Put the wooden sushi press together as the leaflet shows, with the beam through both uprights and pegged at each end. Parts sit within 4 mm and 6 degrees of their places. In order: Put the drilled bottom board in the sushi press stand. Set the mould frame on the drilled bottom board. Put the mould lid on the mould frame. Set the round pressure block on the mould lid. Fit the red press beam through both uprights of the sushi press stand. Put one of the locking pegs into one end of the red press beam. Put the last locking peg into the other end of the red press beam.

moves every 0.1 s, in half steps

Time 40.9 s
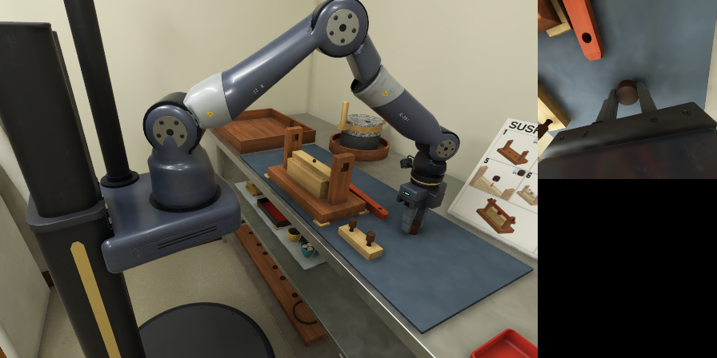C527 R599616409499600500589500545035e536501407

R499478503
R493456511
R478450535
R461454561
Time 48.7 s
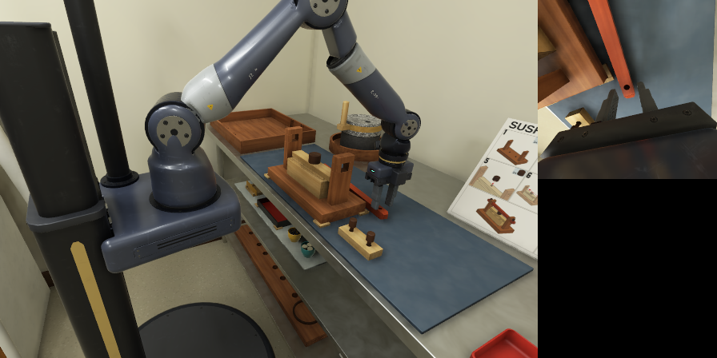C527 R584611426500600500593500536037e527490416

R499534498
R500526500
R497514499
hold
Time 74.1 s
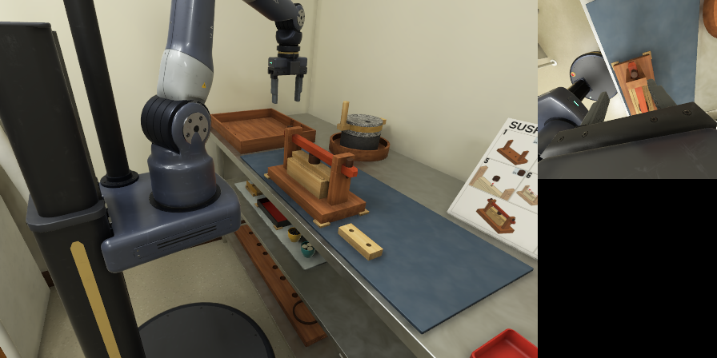C527 R518553488500600499590500545071e473461427

R464452480
R472466484
R484484490
hold
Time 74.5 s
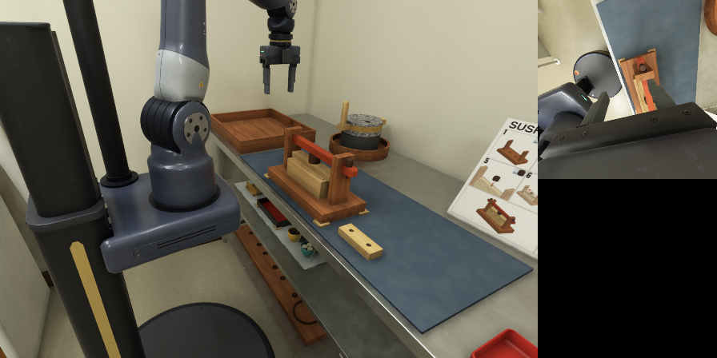C527 R513547486500600499590500545071e468459421

R499500498
hold
hold
hold
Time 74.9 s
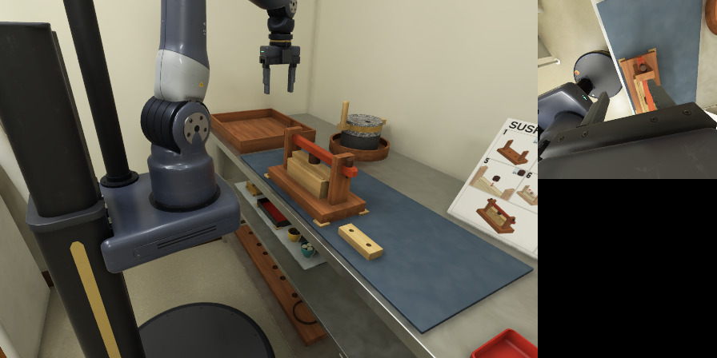C527 R512547486500600499589501545071e468459421

hold
hold
hold
hold
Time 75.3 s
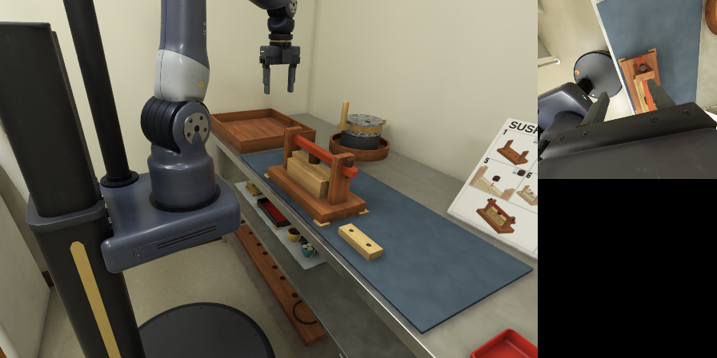C527 R513547486500600499589501545071e468459421

done
